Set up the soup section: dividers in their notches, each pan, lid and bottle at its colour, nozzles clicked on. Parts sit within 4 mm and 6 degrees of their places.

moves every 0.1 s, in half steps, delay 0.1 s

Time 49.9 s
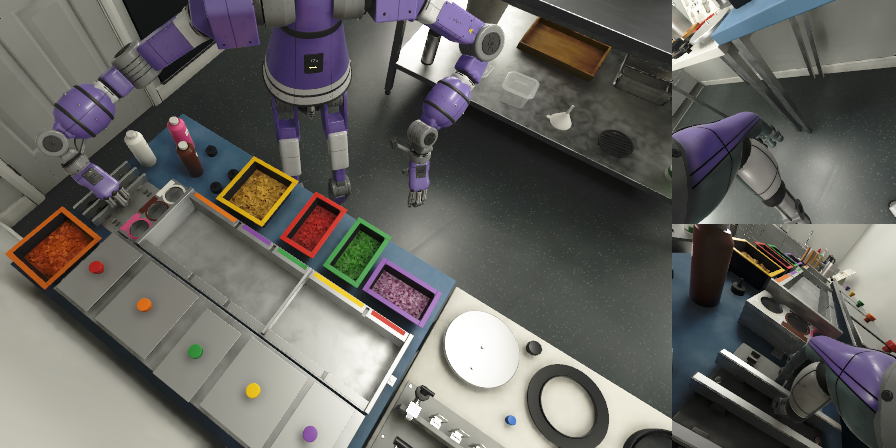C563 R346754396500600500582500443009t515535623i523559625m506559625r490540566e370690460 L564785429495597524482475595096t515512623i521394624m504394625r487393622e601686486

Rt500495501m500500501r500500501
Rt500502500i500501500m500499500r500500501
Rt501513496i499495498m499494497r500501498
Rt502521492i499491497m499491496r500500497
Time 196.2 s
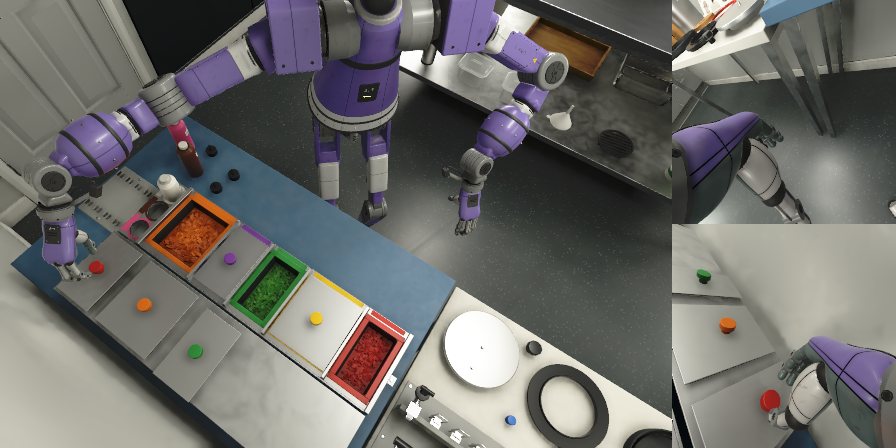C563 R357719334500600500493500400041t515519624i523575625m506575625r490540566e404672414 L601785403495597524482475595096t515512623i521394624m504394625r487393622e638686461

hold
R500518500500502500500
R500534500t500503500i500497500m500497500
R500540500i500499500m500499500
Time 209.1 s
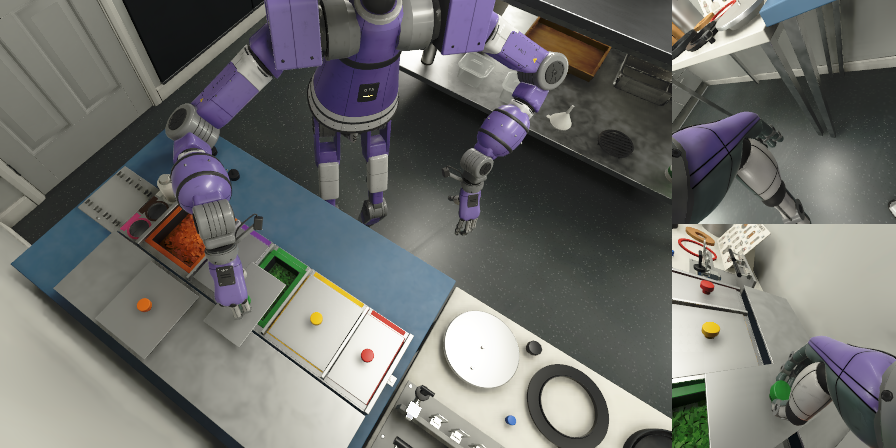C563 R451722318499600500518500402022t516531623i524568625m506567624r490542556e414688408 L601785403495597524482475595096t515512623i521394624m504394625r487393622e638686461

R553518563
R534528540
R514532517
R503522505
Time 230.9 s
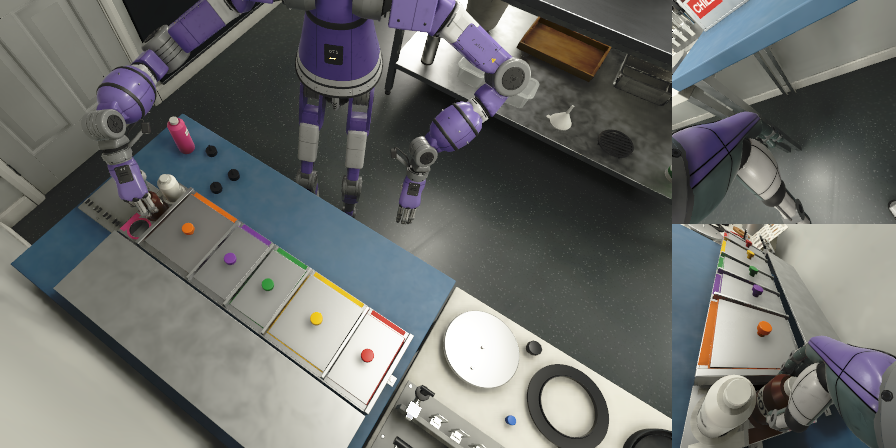C563 R378733382499600501534502406042t516516624i524572625m506573625r489543556e387688474 L558785414504597524516475596096t515512623i521394624m504394625r487393622e613686455

Rt500499500
Rt500499500i500502500m500502500
Rt500499500i500503500m500503500
Rt500496500i500507500m500507500r500499502
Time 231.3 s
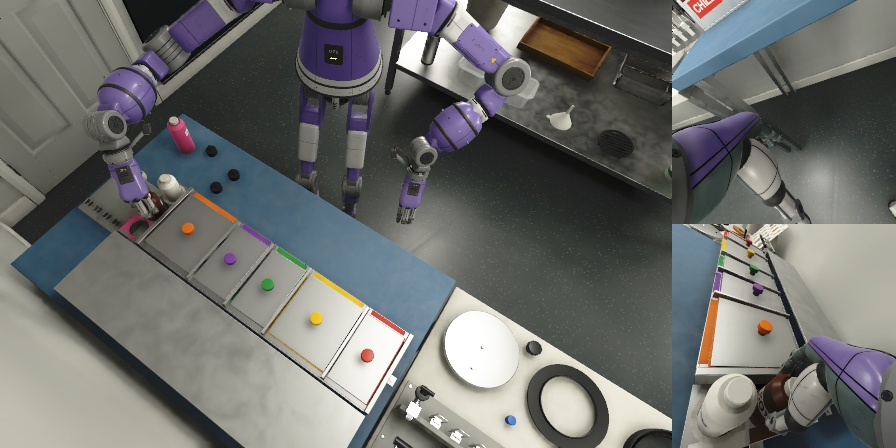C563 R378733382498600501534502406047t515513624i524574625m506575625r489543556e387688474 L558785414504597524516475596096t515512623i521394624m504394625r487393622e613686455

Rt500495500i500508500m500508500r500499505
Rt500497500r501497506
Rt500501500r501498506
Rr500499505
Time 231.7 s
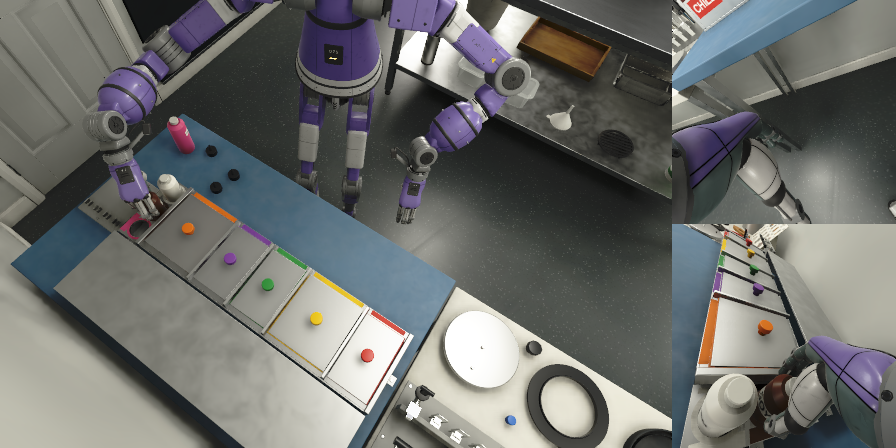C563 R378733382499600501535502406059t515509624i524582625m506583625r490540561e387688474 L558785414504597524516475596096t515512623i521394624m504394625r487393622e613686455

hold
Rr500500502
hold
hold
R500476500
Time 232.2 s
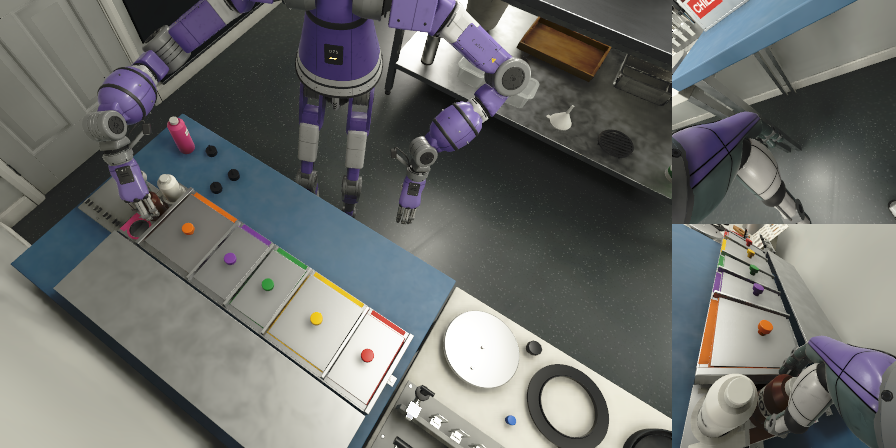C563 R378733382499600501534502406057t515511624i524583625m506583625r490540566e387688474 L558785414504597524516475596096t515512623i521394624m504394625r487393622e613686455

R500450503
R502424516
R503418535500502497500t500497500i500503500m500503500
R503432566499506498500
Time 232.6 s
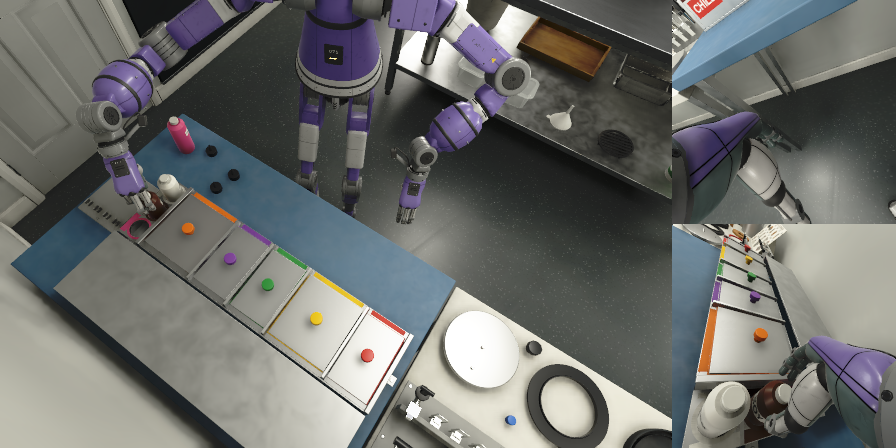C563 R378721384498600501534502406058t515511624i524583625m506583625r490540566e383683477 L558785414504597524516475596096t515512623i521394624m504394625r487393622e613686455

R505466593499508498500e461446607
R507488593500506500500e465432609
R510498579502504499500e482452589
R511504566500504497500e503500569
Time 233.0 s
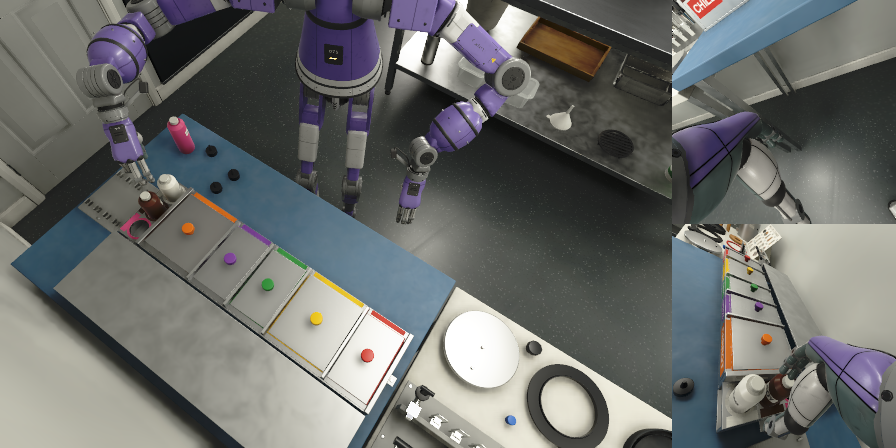C563 R379714402498600501530501405063t515508624i524585625m506586625r490540566e377672498 L558785414504597524516475596096t515512623i521394624m504394625r487393622e613686455

R507504576500506497500e522542573
R507508596502506499500
R505504610500508500500
R507506616500510500500
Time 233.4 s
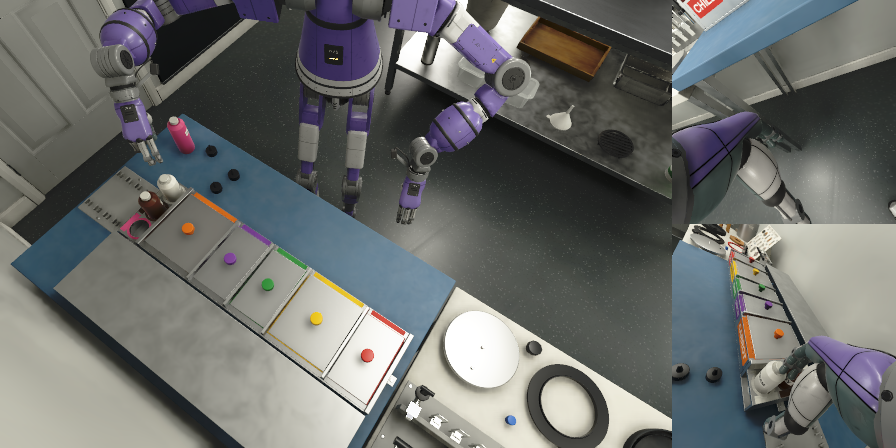C563 R381715419499600500526500403063t515508624i524586625m506586625r490540566e385683516 L558785414504597524516475596096t515512623i521394624m504394625r487393622e613686455

R507506613502510499500
R508508607502508499500
R506516584
R503526552502502499500
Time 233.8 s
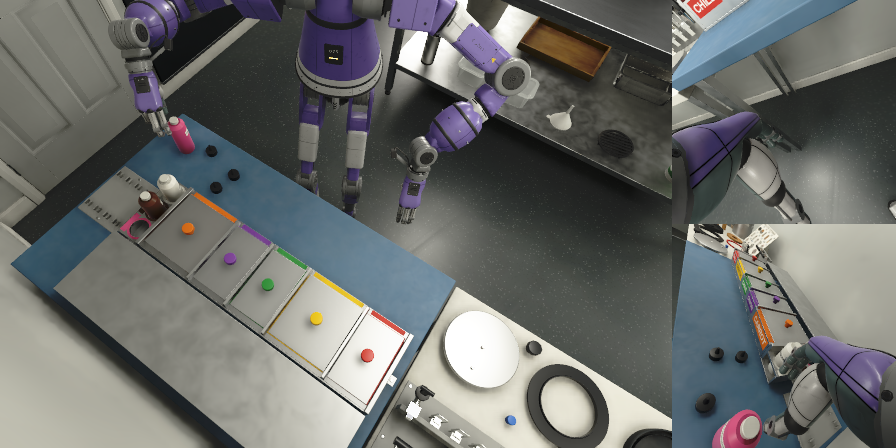C563 R383716442500600499519499402063t515508624i524586625m506586625r490540566e399692533 L558785414504597524516475596096t515512623i521394624m504394625r487393622e613686455

R502526523502502499500
hold
R500504500
hold
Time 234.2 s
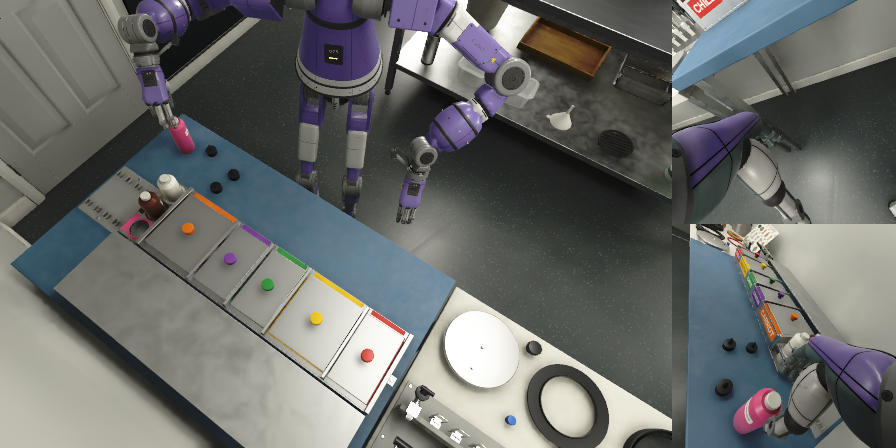C563 R384720447500600500518500402063t515508624i524586625m506586625r490540566e402694535 L558785414504597524516475596096t515512623i521394624m504394625r487393622e613686455

hold
R500510500
R500528500
R500544500
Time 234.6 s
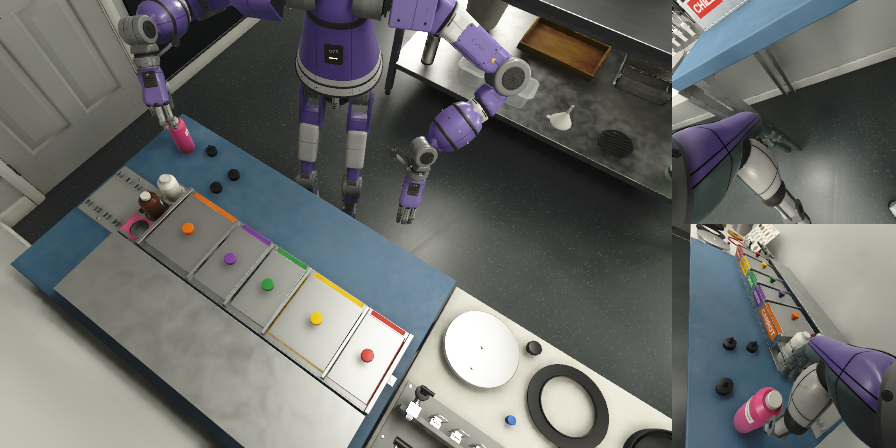C563 R384723447500600500518500402063t515508624i524586625m506586625r490540566e403695535 L558785414504597524516475596096t515512623i521394624m504394625r487393622e613686455

R500554500t500501500i500499500
R500552500
R500538500t500508500i499496500m500497500r500500499
R500522500t500503500i500497500r500501500
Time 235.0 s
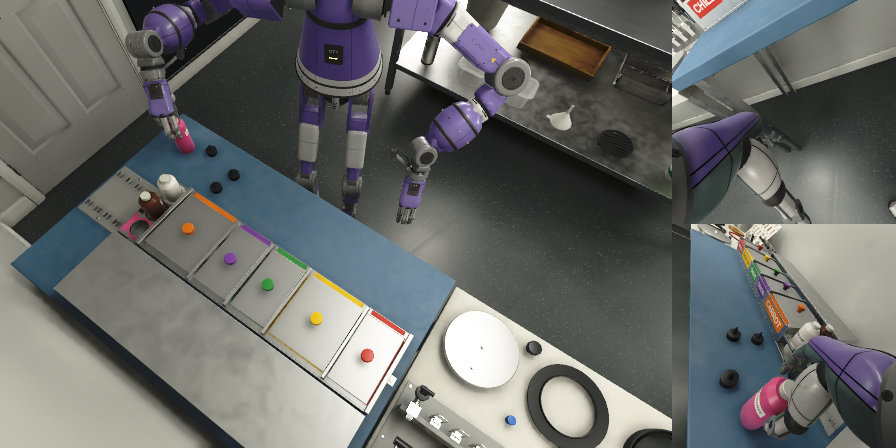C563 R384733447500600500518500402060t515510624i524584625m506585625r490540566e406697536 L558785414504597524516475596096t515512623i521394624m504394625r487393622e613686455

Rt500505500i500497500
Rt500513499i500493500m500493499r500500498
Rt500503500i500498500m500498500r500499500
Rt500506499i500497500m500497500r500500499
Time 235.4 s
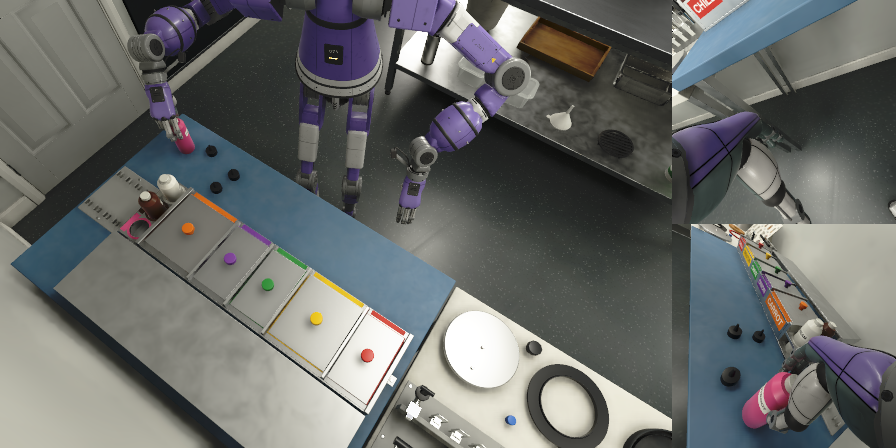C563 R384734447500600500518500402046t515518624i524579625m506580625r490540565e406698536 L558785414504597524516475596096t515512623i521394624m504394625r487393622e613686455

Rt501512498i499494499m500495499r500500497
Rt501519496i499490499m500491498
Rr500500497
Rt501520495i499487498m500488497r500500497
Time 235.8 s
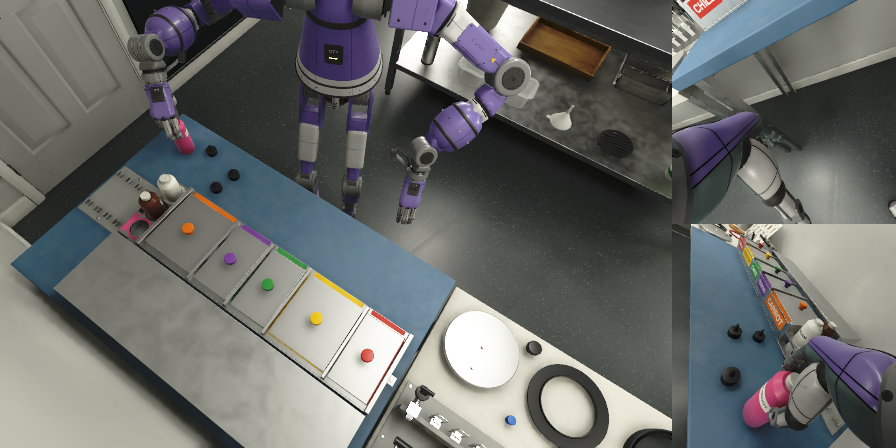C563 R384734447500600500518500402042t515521624i524578625m506578625r490540562e406698536 L558785414504597524516475596096t515512623i521394624m504394625r487393622e613686455

Ri499487498m500488498
Rt502521495i499487498r500501497
hold
hold
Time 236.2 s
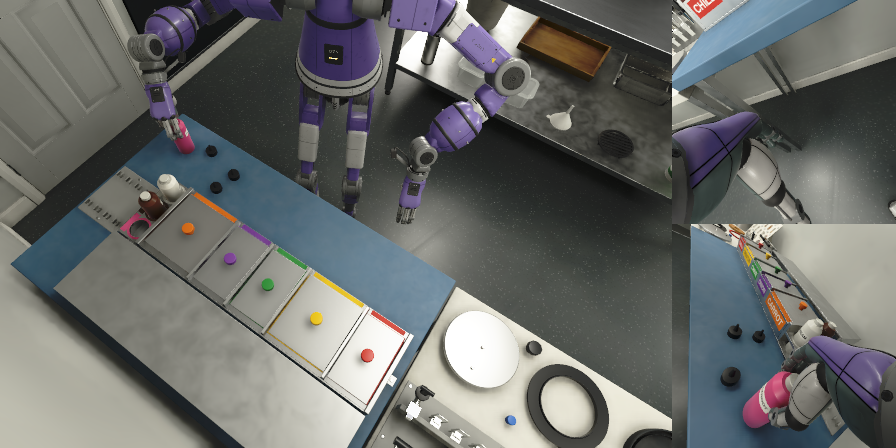C563 R384734447500600500518500402042t515520624i524576625m507577625r490541558e406698536 L558785414504597524516475596096t515512623i521394624m504394625r487393622e613686455

Rr500501498e508514494
Re522534482
Re531548471
Re533550464
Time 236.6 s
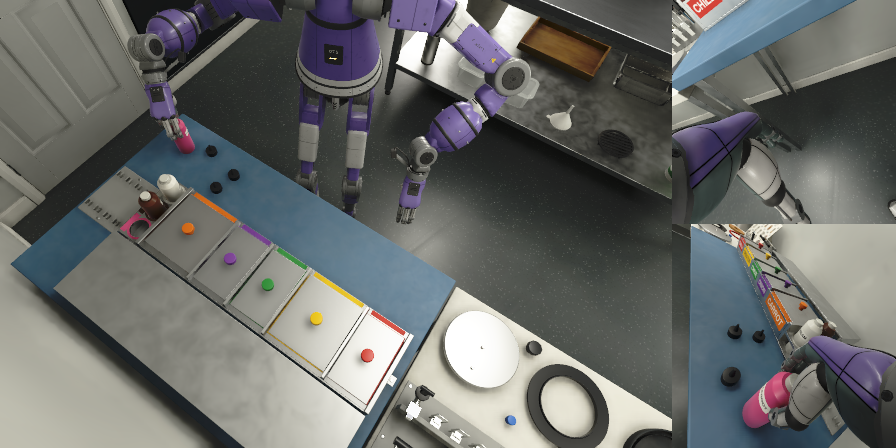C563 R384734447500600500518500402042t515520624i524576625m507577625r490542556e410704533 L558785414504597524516475596096t515512623i521394624m504394625r487393622e613686455

Re528542467
hold
hold
R500478500
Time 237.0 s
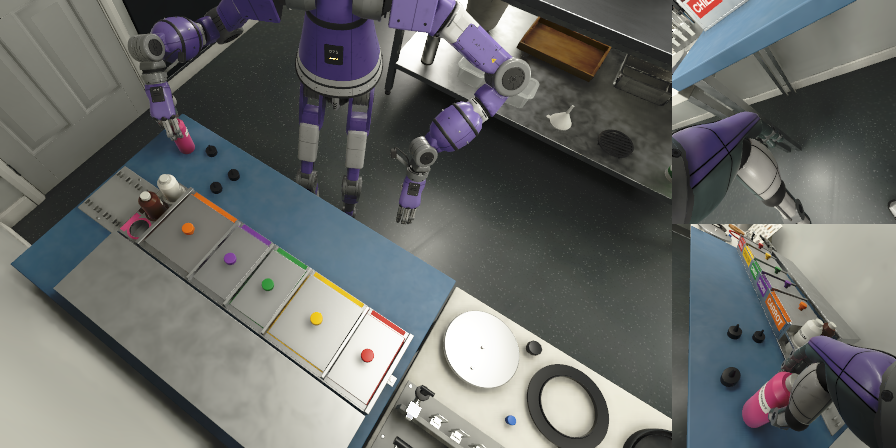C563 R384734447500600500518500402042t515520624i524576625m507577625r490542556e414709528 L558785414504597524516475596096t515512623i521394624m504394625r487393622e613686455

R500454500
R499426496
R499408491t503522495m499490497r500501500e457478477
R496400481500498500500
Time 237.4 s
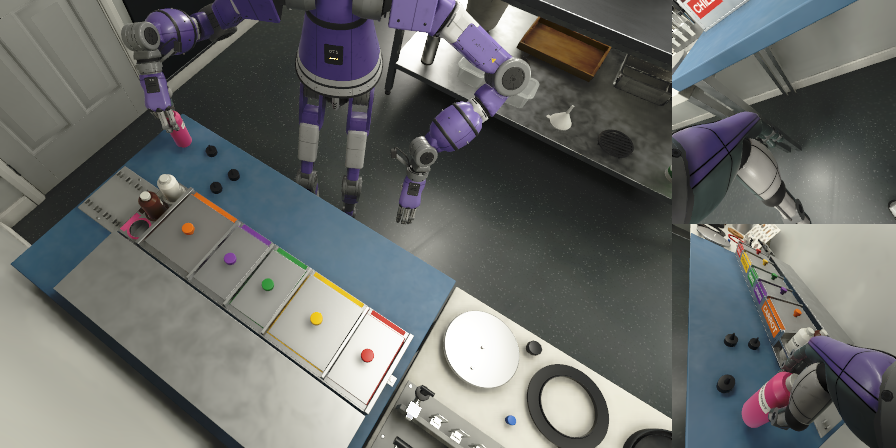C563 R383720446500600500518500402042t515520624i524576625m506577625r490542556e407705526 L559785414504597524516475596096t515512623i521394624m504394625r487393622e613686455

R494400467
R491410450500496500500
R488420435
R485438420499496498500
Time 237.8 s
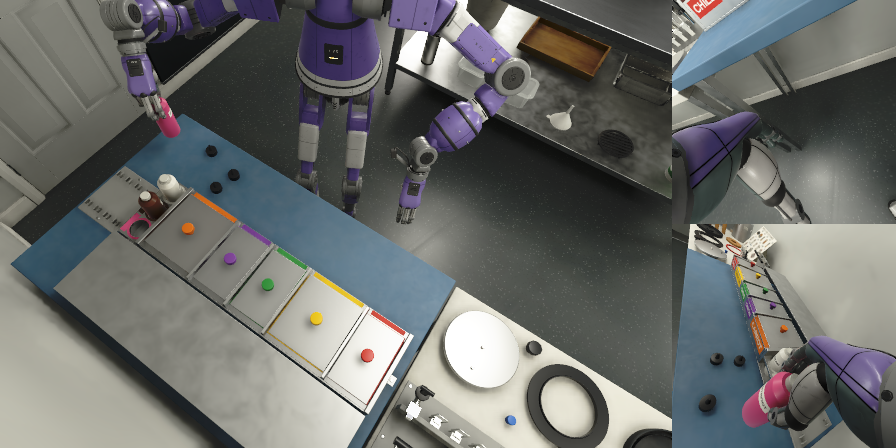C563 R381701436500600500521500402042t515520624i524576625m506576625r490543556e392695516 L558785414504597524516475596096t515512623i521394624m504394625r487393622e613686455

R482456410499494498500
R483472401497494500500
R482482400498494501500
R483492407498494501500
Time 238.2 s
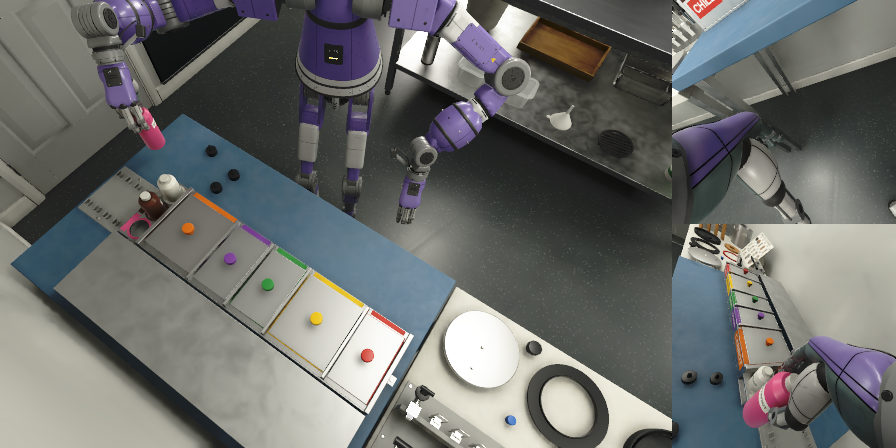C563 R378694416501600500525500403042t515520624i524576625m506576625r490543556e380680503 L558785414504597524516475596096t515512623i521394624m504394625r487393622e613686455

R483496414497494500500
R485498420
R483498424496496501500e501498426
R485498424e516532410
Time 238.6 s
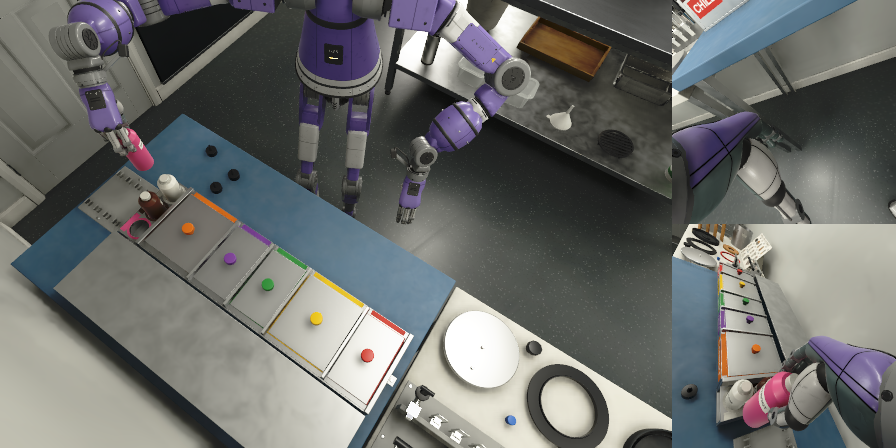C563 R373694400501600500528500404042t515520624i524576625m506576625r490543556e377670490 L558785414504597524516475596096t515512623i521394624m504394625r487393622e613686455

R489500417497494500500
R487496406497494500500
R484500398498492501500
R484506396498492501500
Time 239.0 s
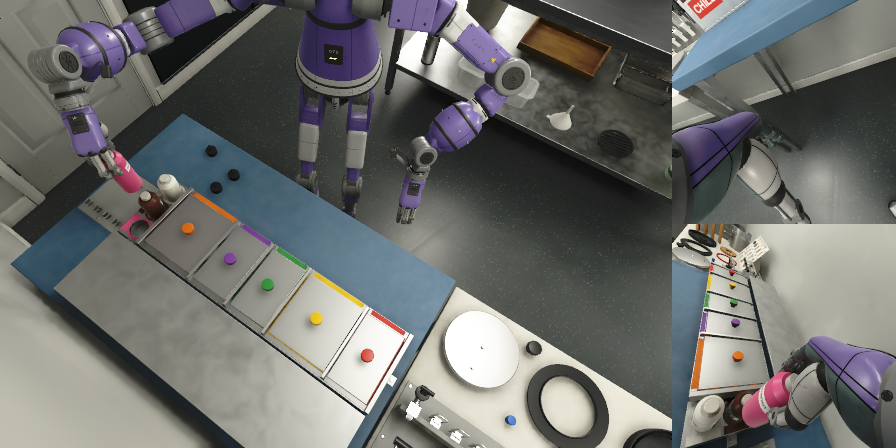C563 R370694381502600499532498405042t516520624i524576625m506576625r490543556e383673467 L558785414504597524516475596096t515512623i521394624m504394625r487393622e613686455

R489528419498494501500
R496560454
R499582481
R499588496
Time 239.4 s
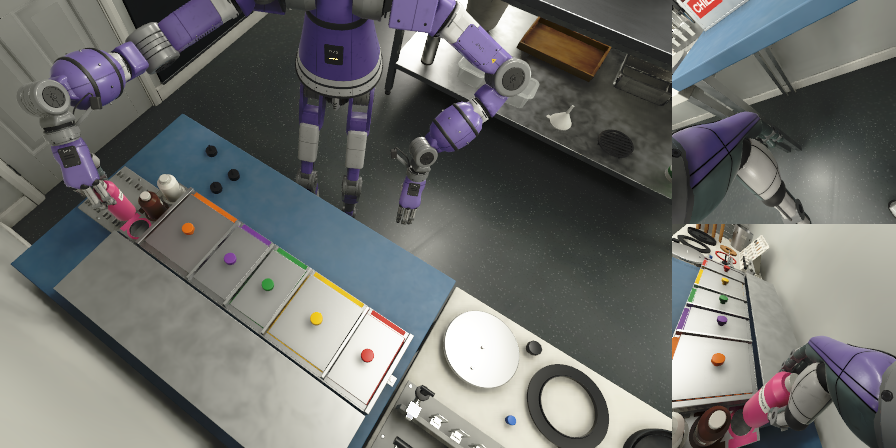C563 R368704369502600499534498406042t516520624i524576625m506576625r490543556e389673455 L558785414504597524516475596096t515512623i521394624m504394625r487393622e613686455

R502578499
R502558499
R502536499
R501514502
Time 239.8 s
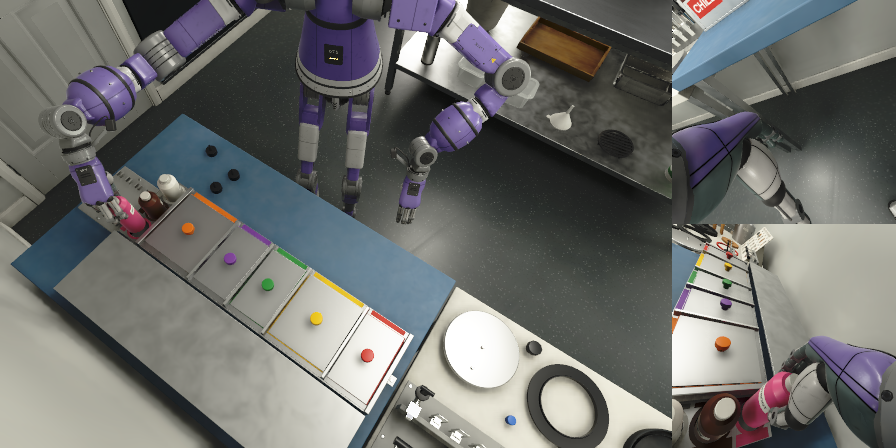C563 R368717369501600498534498406042t516520624i524576625m506576625r490543556e390678456 L558785414504597524516475596096t515512623i521394624m504394625r487393622e613686455

hold
hold
hold
R500512500501500502500
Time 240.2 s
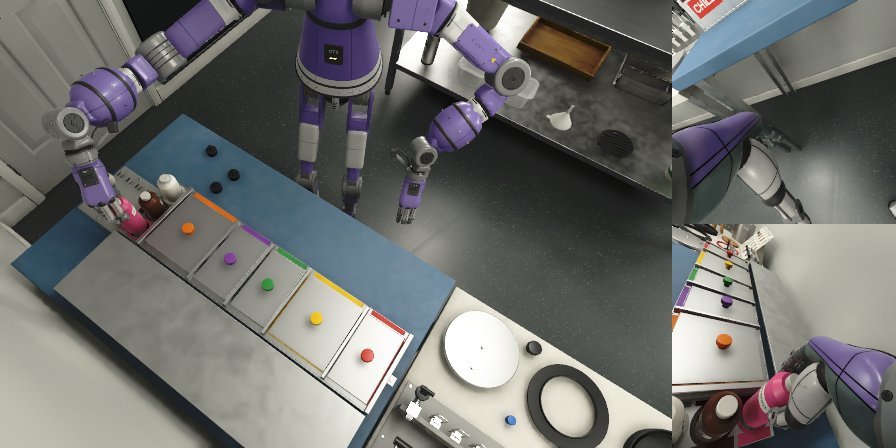C563 R368718369501600498534498406042t516520624i524576625m506576625r490543556e390679456 L558785414504597524516475596096t515512623i521394624m504394625r487393622e613686455

R500528500500500503500
R502544499
R500548500
R500544500
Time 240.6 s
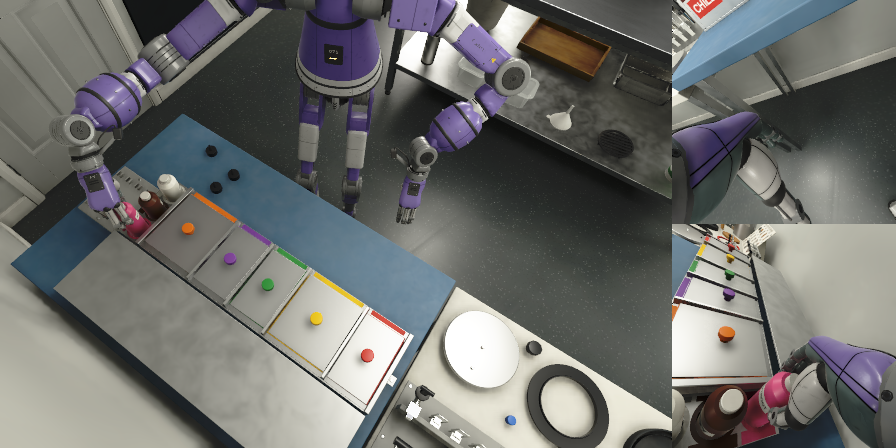C563 R368726369500600498534498406042t516520624i524576625m506576625r490543556e392682456 L558785414504597524516475596096t515512623i521394624m504394625r487393622e613686455

R500538500
R500528500
R500522500t501517497i498491499m500493499
R500510500t500506500i499497500m500498500
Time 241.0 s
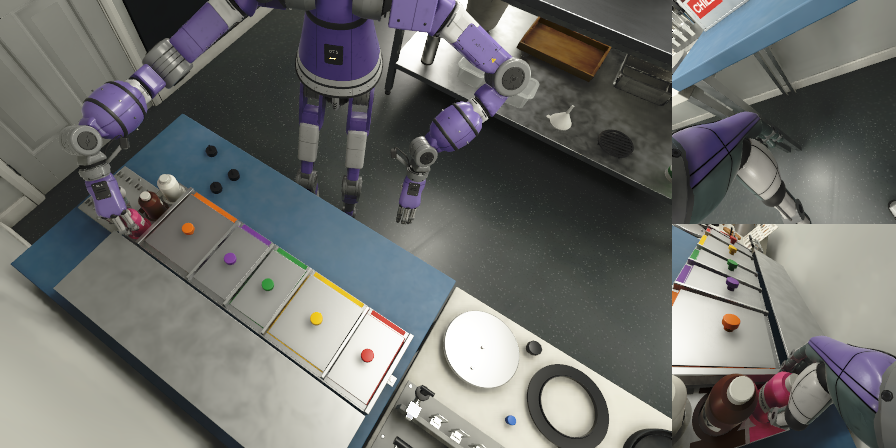C563 R368733369500600498534498406042t515520624i524576625m506577625r490543556e393684455 L558785414504597524516475596096t515512623i521394624m504394625r487393622e613686455

Rt500499500i500501500m500501500
Rt500499500m500501500
Rt500499500i501502500m500502500
Rt501499500i500502500m500502500
Rt501494500i500505500m500506500r500499501
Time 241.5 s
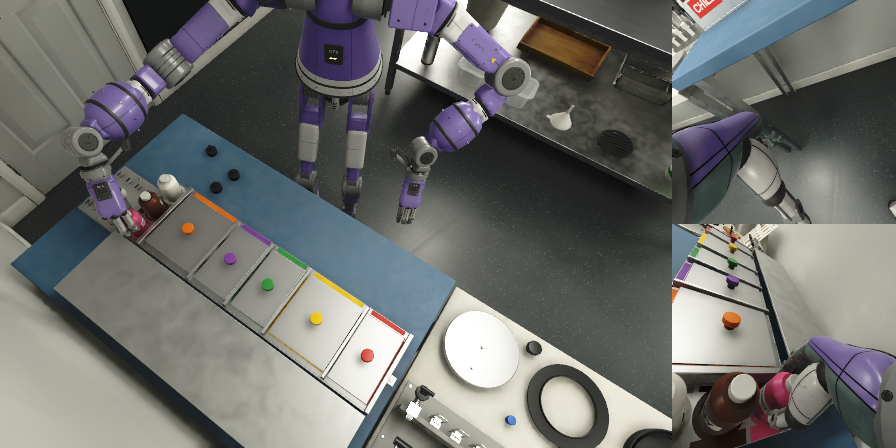C563 R368733369500600498534498406047t515517625i524578625m506579625r490543556e393684455 L558785414504597524516475596096t515512623i521394624m504394625r487393622e613686455

Rt500493500r500499505
Rt499495500m500502500r500497506
Rr500498506
R500496500r500499505
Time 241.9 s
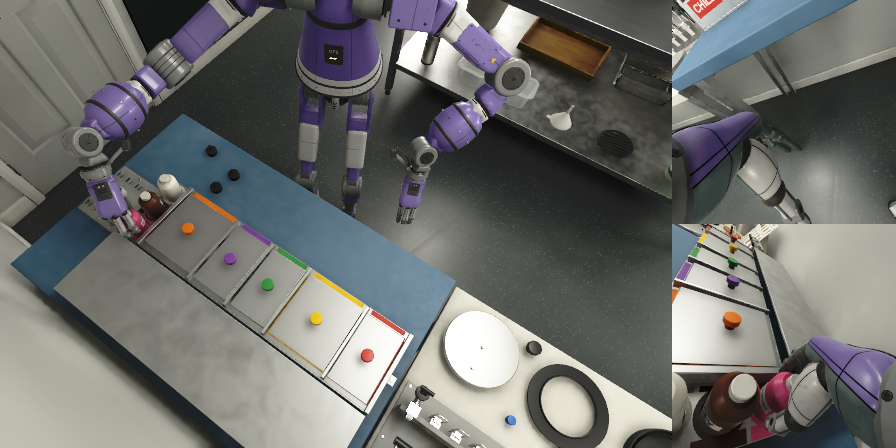C563 R368733369500600498534498406058t515511625i524583625m506583625r490541561e393684455 L558785414504597524516475596096t515512623i521394624m504394625r487393622e613686455

R500482500
R500466500r500500502
R499450498
R500440500
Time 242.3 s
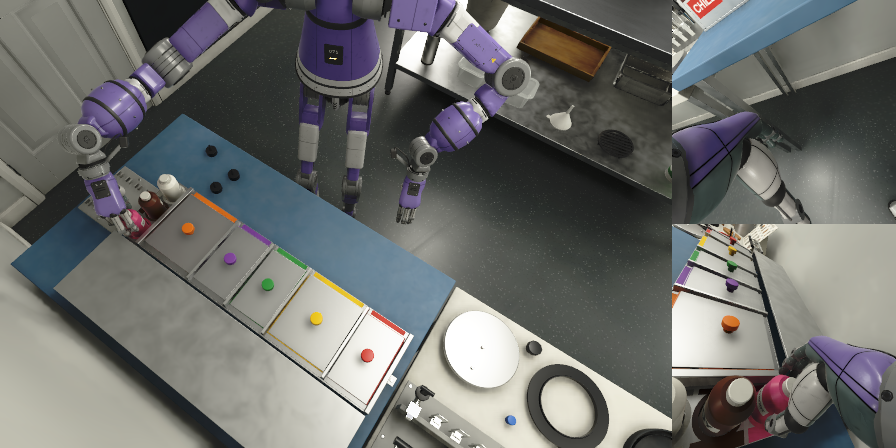C563 R368728369500600498534498406058t515510625i524583625m506583625r490540566e392682456 L558785414504597524516475596096t515512623i521394624m504394625r487393622e613686455

R500446500
R500462500
R500480500
R500494500
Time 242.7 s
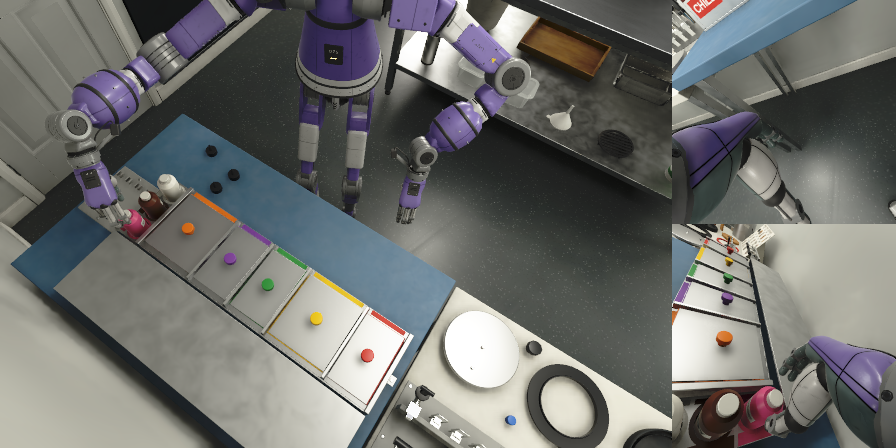C563 R368718369500600498534498406058t515510625i524583625m506583625r490540566e390679456 L559785414504597524516475596096t515512623i521394624m504394625r487393622e613686455

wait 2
Ri499501500m500499500
Rt500495501i498507501m500489497
Rt500487501i495515501m499474482
Rt500481499i493519499m500464460
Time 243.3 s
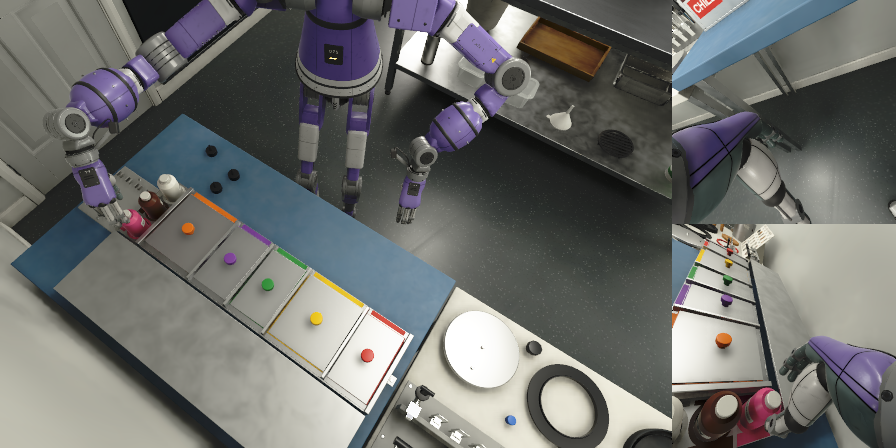C563 R368718369500600498534498406060t515507625i523588626m506575623r490540566e390679456 L558785414504597524516475596096t515512623i521394624m504394625r487393622e613686455

Rt500484497i493514497m501475457
hold
Ri499503499
Rm500500496
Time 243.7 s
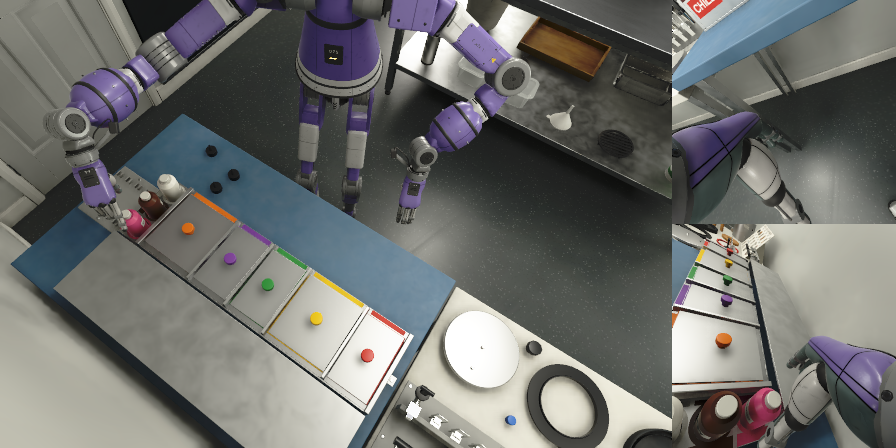C563 R368718369500600498534498406071t515489623i515605624m506544577r490540566e390679456 L558785414504597524516475596096t515512623i521394624m504394625r487393622e613686455

Rm500500498
hold
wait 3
R515496514500494500500t501508502i500498501
R532494531501488502500t500514502i499493502
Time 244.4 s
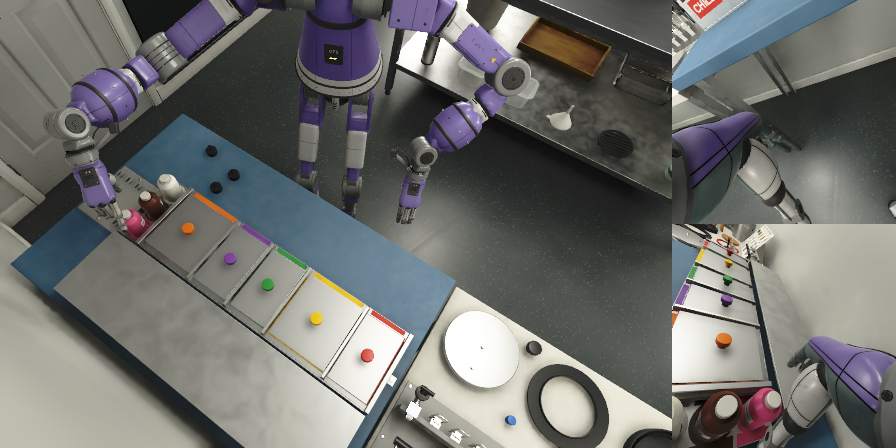C563 R368718369500600498535498406072t515488623i515606624m506544574r490540566e390680457 L558785414504597524516475596096t515512623i521394624m504394625r487393622e613686455

R553496553503484500500t500516501i499489501
R569496566502478499500t500512500i500488501e473520579
R578498575502474499500t500510500i500489500e473512583
R583498578502474499500t500512500i500489500e478508580
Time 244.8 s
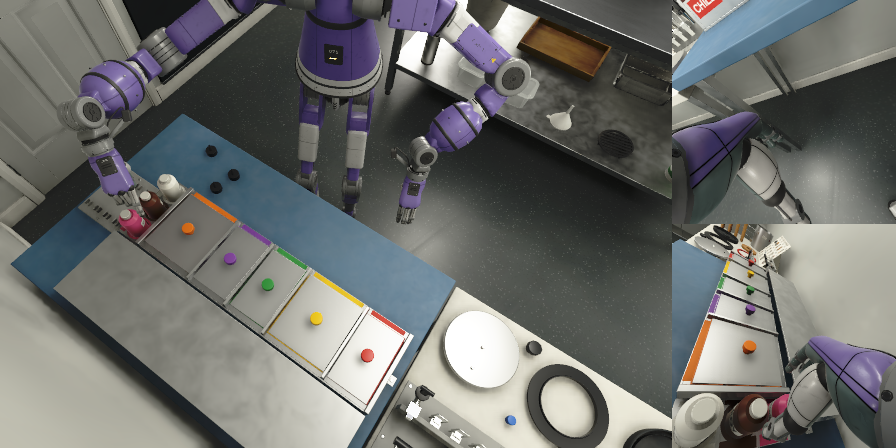C563 R381717381499600499547499412047t515506624i515592625m506544574r490540566e385684473 L558785414504597525516475596096t515512623i521394624m504394625r487393622e613686455

R582494577500474497500t500515500i500489500
R582498577500474497500i500489500
R579496576502474499500t500509500i500488500
R580496578502474499500t500507500i500488500
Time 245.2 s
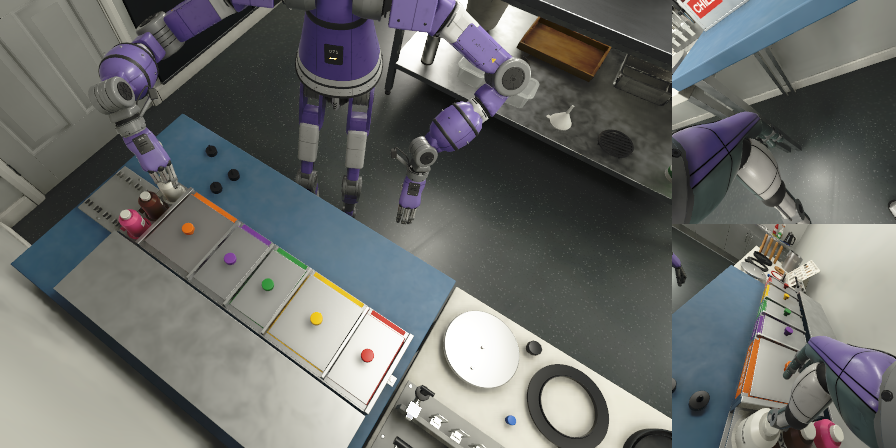C563 R398716397499600499563499422025t515521625i515578626m506544574r490540566e382684487 L558785414504597524516475596096t515512623i521394624m504394625r487393622e613686455

R580496578502472499500t500502500i500494500
R581500575502472499500
R577514573502474499500t501506498i501492498m500500499
R567532563502478499500t500502500i500497500m499500500
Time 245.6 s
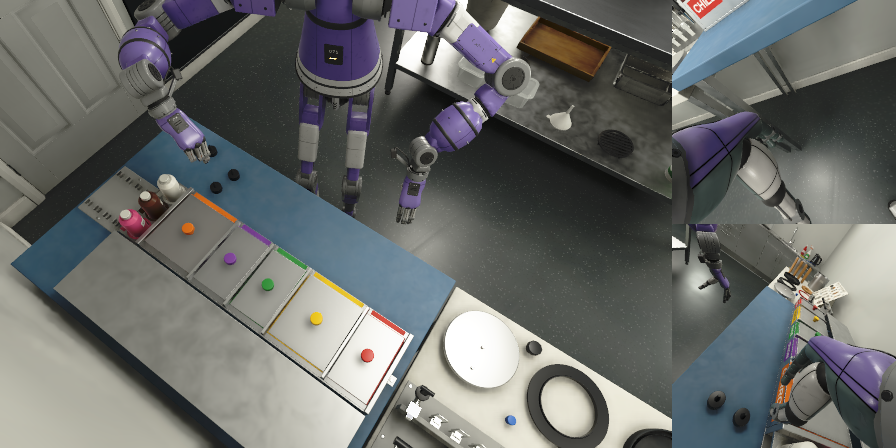C563 R415716413499600499577500436017t515525625i515570626m506544574r490540566e380681498 L558785414504597524516475596096t515512623i521394624m504394625r487393622e613686455

R546558543502486499500t501506499i501493499m500500499
R525580524500492497500t499498501i499501501m500500501
R510592510
R502588503
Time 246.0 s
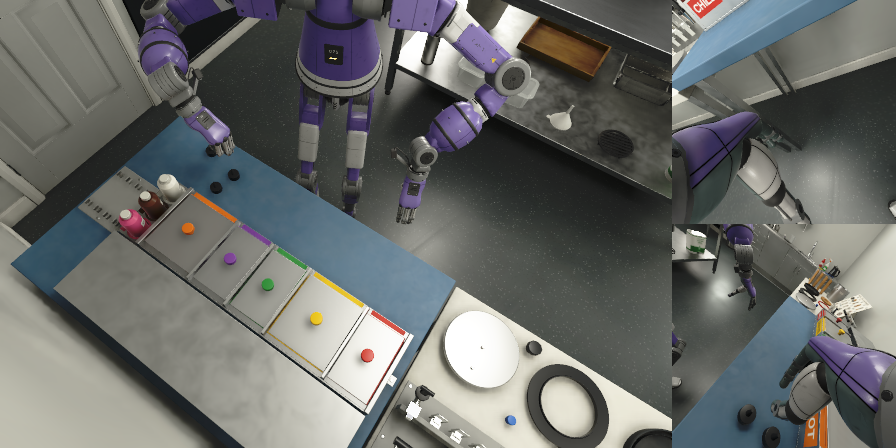C563 R424729421500600500582500443011t515529624i515565625m506543574r490540566e384687503 L559785414504597524516475596096t515512623i521394624m504394625r487393622e613686455

R500572500t500499500i500501500
R500554500
R500528500
hold
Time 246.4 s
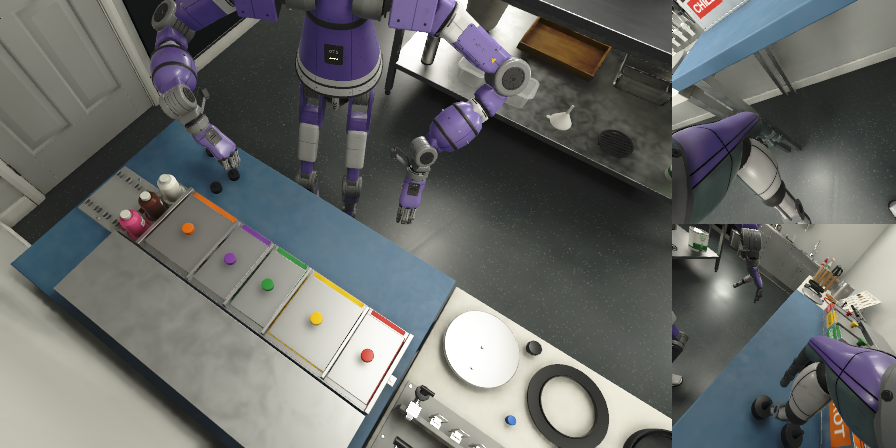C563 R424743421500600500582500443013t515527624i515567626m506544575r490540566e387692504 L558785414504597524516475596096t515512623i521394624m504394625r487393622e613686455

R500500500
hold
R500504500
R500520500
R500536500t500503500i500497500
